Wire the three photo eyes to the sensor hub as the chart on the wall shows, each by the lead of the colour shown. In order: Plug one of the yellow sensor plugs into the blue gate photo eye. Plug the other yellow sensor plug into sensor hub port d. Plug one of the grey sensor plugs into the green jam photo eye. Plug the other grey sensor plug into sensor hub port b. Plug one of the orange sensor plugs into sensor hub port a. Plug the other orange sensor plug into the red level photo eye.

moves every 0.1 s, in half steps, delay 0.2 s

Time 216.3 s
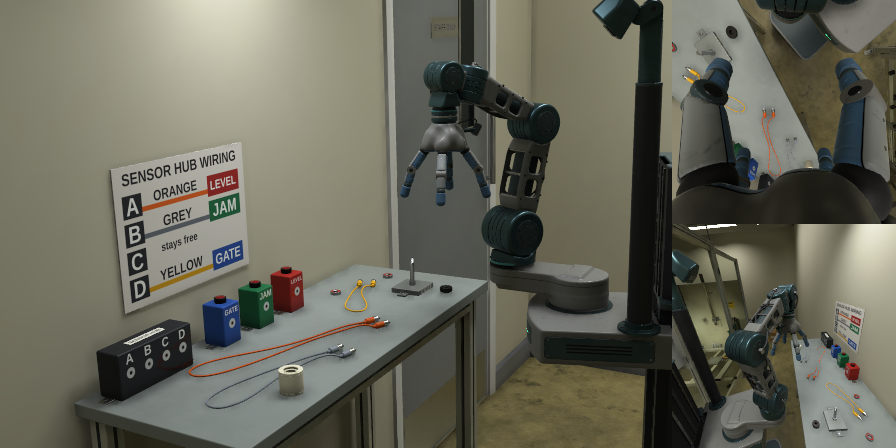C513 R560591734500600500476500403160t500407658i593500658m500593658r407500658e617558764

hold
R500494500
R500480500e500482500
R500466500e500464500
R500458500e502454501
R500462500e502458501
R500474500e502472501
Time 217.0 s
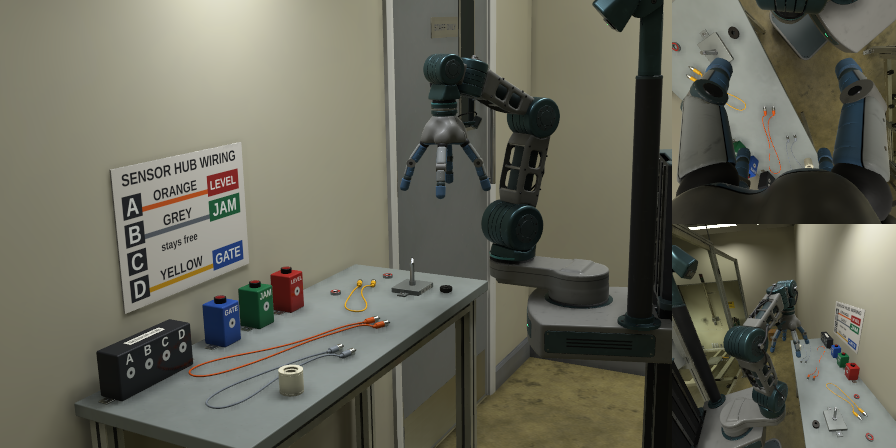C513 R560586734500600500476500403160t500407658i593500658m500593658r407500658e617554764

hold
hold
hold
hold
hold
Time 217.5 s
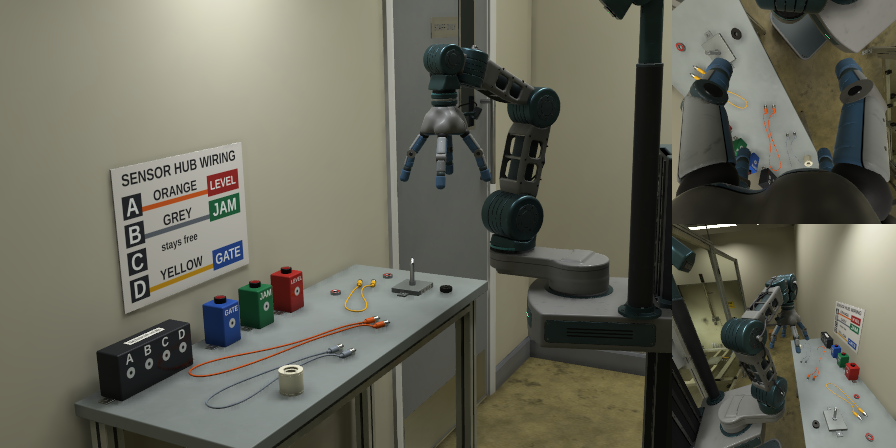C513 R560582734500600500476500403160t500407658i593500658m500593658r407500658e617548764

B500500503
B500500510
B500500519
B500500528
B500500535
B500500541
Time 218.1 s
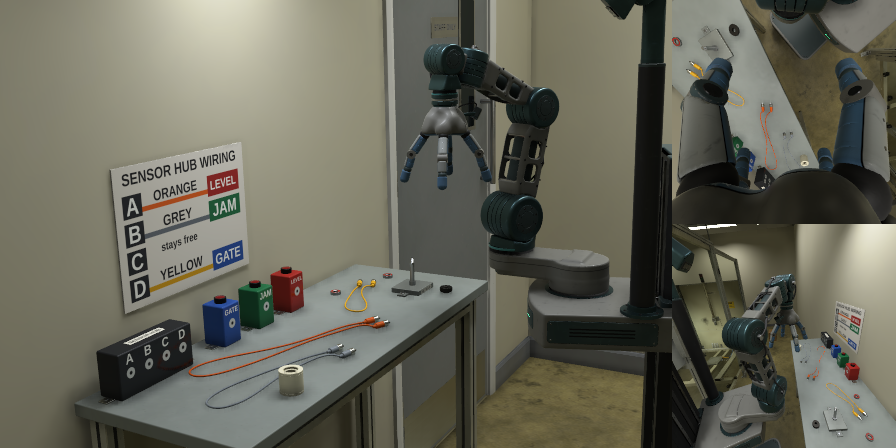C513 R559582730500600500480500402160t500407658i593500658m500593658r407500658e616548763

B500500548
R500500497 B500500554
B500500560
B500500565
B500500570
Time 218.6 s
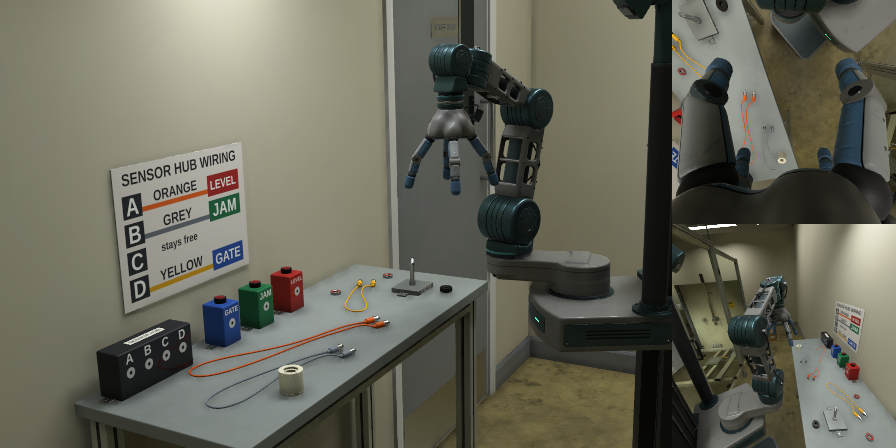C513 R561582713500600500498500400160t500407658i593500658m500593658r407500658e611548756

B500500573
B500500577
B500500580
B500500582
B500500582
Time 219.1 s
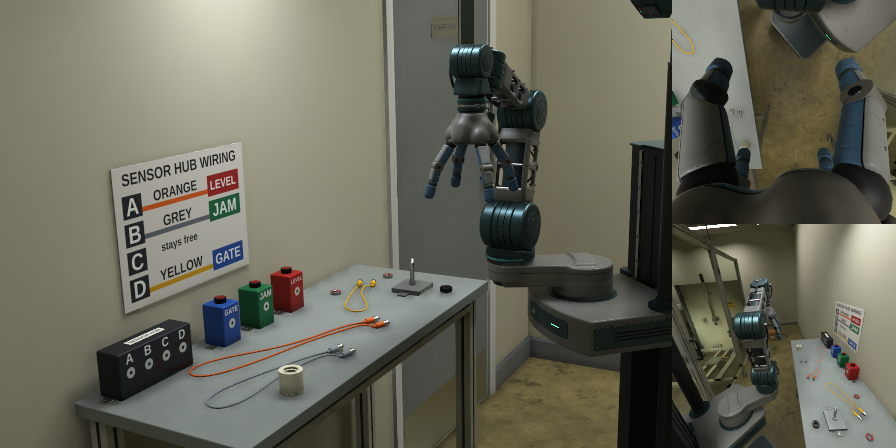C513 R569582689500600500525500403160t500407658i593500658m500593658r407500658e606548744

B500500583
B500500583
B500500581
B500500579
B500500576
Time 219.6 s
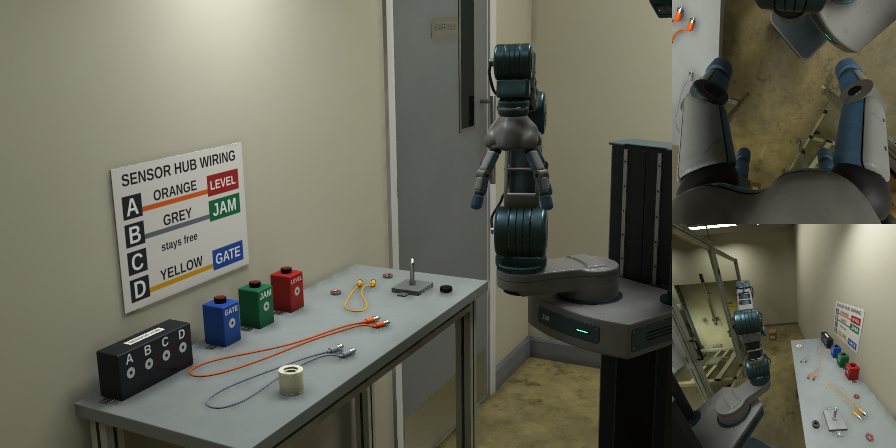C513 R586582665500600500554500416160t500407658i593500658m500593658r407500658e604548729

B500500573
B500500569
B500500564
B500500558
B500500551
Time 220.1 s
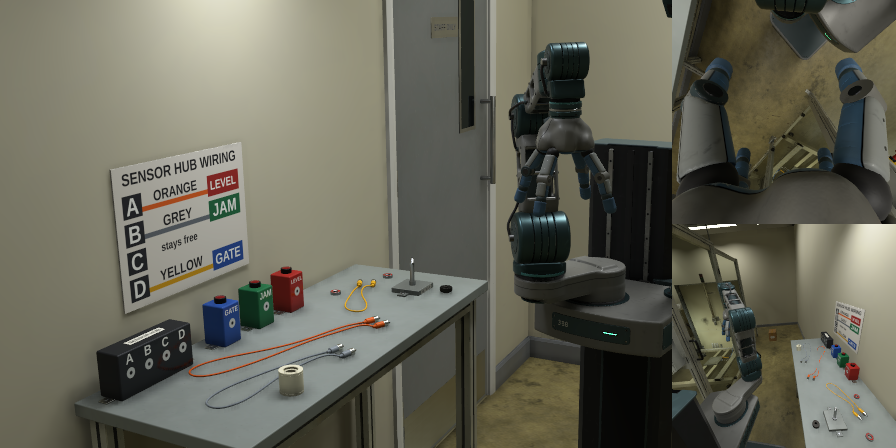C513 R609582648500600500577500436160t500407658i593500658m500593658r407500658e607548713

B500500545
R499500502 B500500538
B500500531
B500500523
B500500516
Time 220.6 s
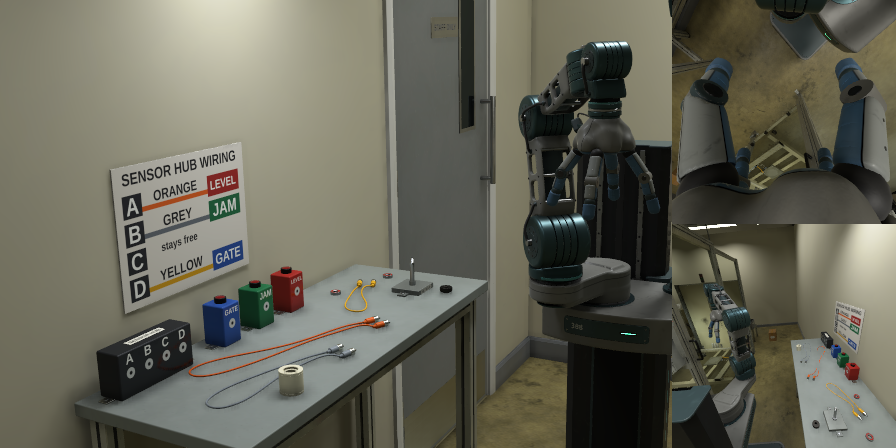C513 R622582642500600500586500449160t500407658i593500658m500593658r407500658e610548707

R497500500 B500500508
B503500502
B510500499
R500500497 B520500499
B530500499
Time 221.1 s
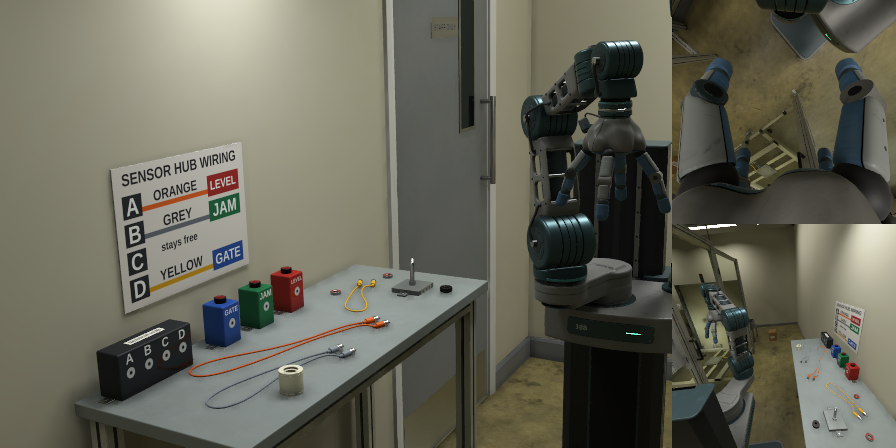C513 R625582641500600500588500452160t500407658i593500658m500593658r407500658e611548704

B539500499
B546500499
B553500500
B559500500
B564500500
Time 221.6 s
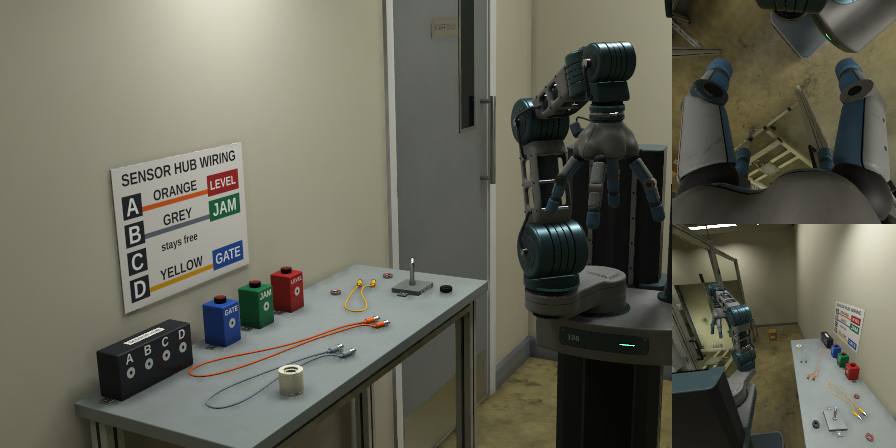C513 R615582623500600500588500452160t500407658i593500658m500593658r407500658e603548689

B566500499
B567500499
B567500499
B566500500
B562500500
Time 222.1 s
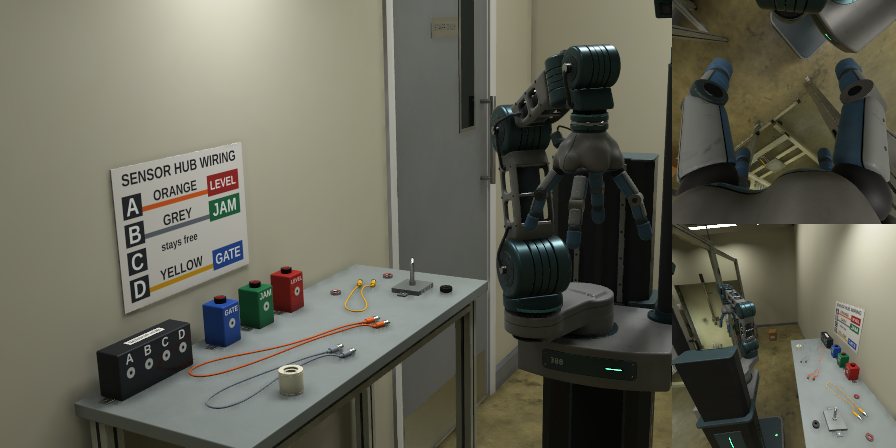C513 R598582592500600500588500452160t500407658i593500658m500593658r407500658e586548658

B557500500
B551500500
B544500500
B535500499
B526500499
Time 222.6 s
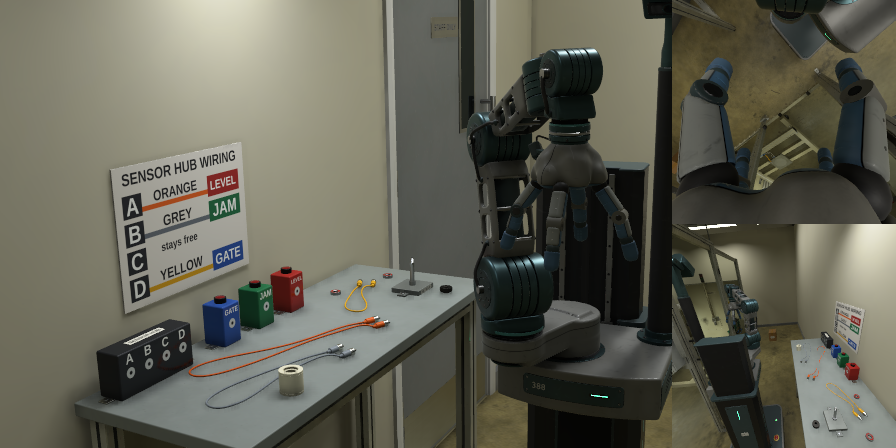C513 R583582564500600500588500452160t500407658i593500658m500593658r407500658e570548630

B516500500
B507500500
B501500496
B499500489
B499500481
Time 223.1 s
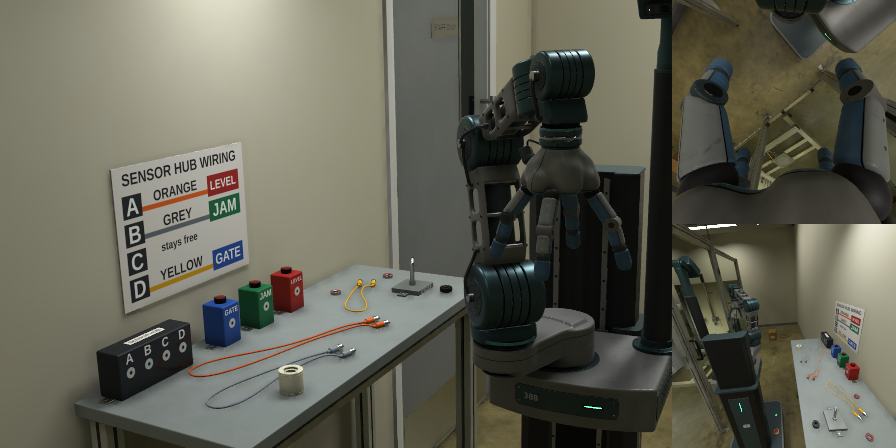C513 R578582555500600500587500452160t500407658i593500658m500593658r407500658e564548619

B500500473
R499500502 B500500465
B500500458
B500500451
B500500445
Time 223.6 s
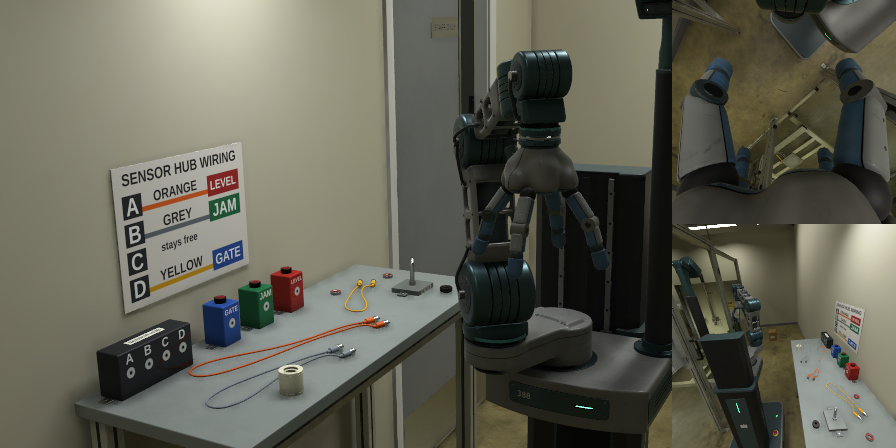C513 R569582558500600500582500443160t500407658i593500658m500593658r407500658e562548622

R498500499 B500500440
B500500435
B500500431
R499500502 B500500426
B500500423
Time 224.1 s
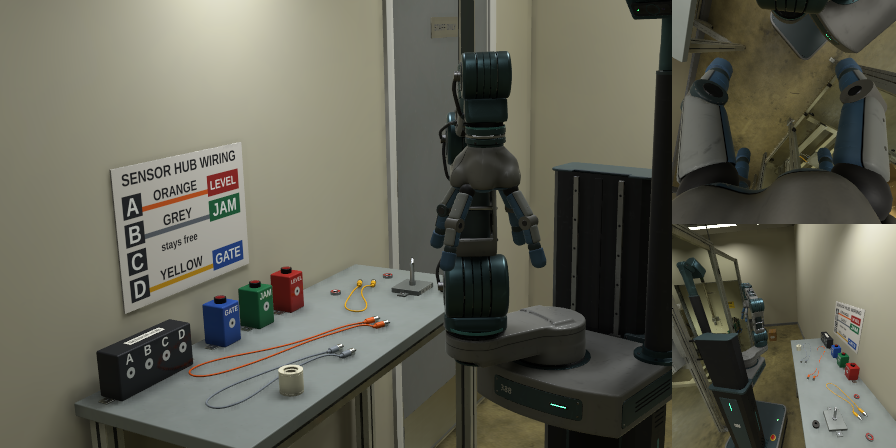C513 R551582569500600500568500426160t500407658i593500658m500593658r407500658e559548632

B500500420
B500500419
B500500417
B500500417
B500500417
